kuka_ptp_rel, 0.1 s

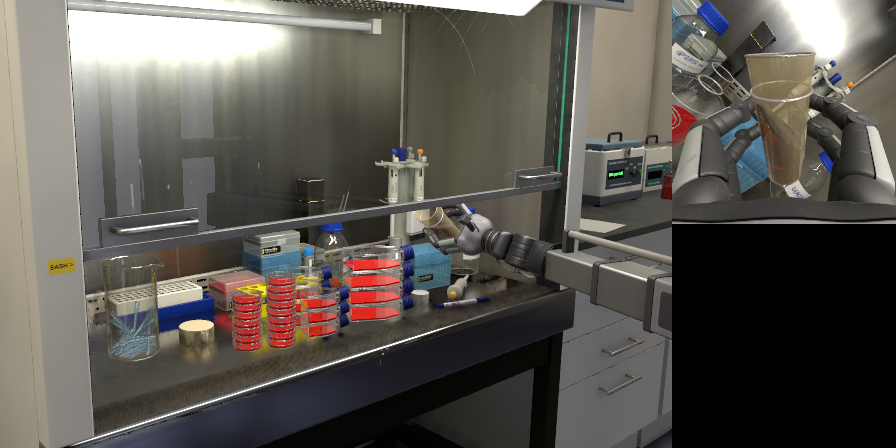R joints 16 112 118 112 -19 -74, 975 -195 973, 99 2 12, -8 -60 79, 48, tips 18 -33 146, 18 31 146, -18 30 146, -18 -32 146. Torso joints 613. Camera -147 1070 1296, 75 -63 -19, -64 -77 1

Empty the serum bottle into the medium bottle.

PTP_REL {A1 -0.39, A2 8.3, A3 8.3, A4 1.36, A5 0.24, A6 -2.86}
GRIP(33.2)
